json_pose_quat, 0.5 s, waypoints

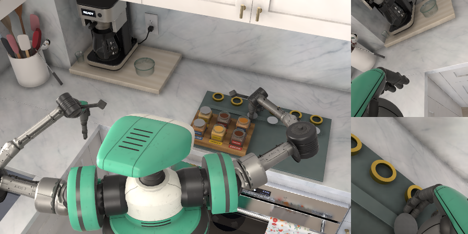R 560 -466 26, 0 2 -100, 91 -42 -1, 44, tips 15 17 125, 24 76 125, 7 76 125, -9 41 66, -21 39 59. L 392 228 222, 0 0 -100, -100 0 0, 96, tips 15 12 123, 21 -106 124, 4 -106 125, -13 -107 122, -28 -104 102. Base. Camera -659 -8 1258, 71 -7 -70, -11 -99 -2
{"right": {"position": [0.560, -0.466, 0.026], "rotation": [0.007, -0.844, -0.537, -0.004], "gripper": 0.044, "thumb": [0.015, 0.017, 0.125], "index": [0.024, 0.076, 0.125], "middle": [0.007, 0.076, 0.125], "ring": [-0.009, 0.041, 0.066], "little": [-0.021, 0.039, 0.059]}, "left": {"position": [0.392, 0.228, 0.222], "rotation": [0.001, 0.707, -0.707, 0.000], "gripper": 0.096, "thumb": [0.015, 0.012, 0.123], "index": [0.021, -0.106, 0.124], "middle": [0.004, -0.106, 0.125], "ring": [-0.013, -0.107, 0.122], "little": [-0.028, -0.104, 0.102]}, "base": [0.000, 0.000, 0.000]}

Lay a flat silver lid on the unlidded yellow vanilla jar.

{"right": {"position": [0.558, -0.463, 0.054], "rotation": [0.008, -0.844, -0.537, -0.003], "gripper": 0.041, "thumb": [0.015, 0.018, 0.124], "index": [0.023, 0.075, 0.125], "middle": [0.007, 0.075, 0.125], "ring": [-0.010, 0.040, 0.065], "little": [-0.021, 0.039, 0.058]}, "left": {"position": [0.392, 0.227, 0.221], "rotation": [-0.001, 0.707, -0.707, 0.001]}, "base": [0.000, 0.000, 0.001]}
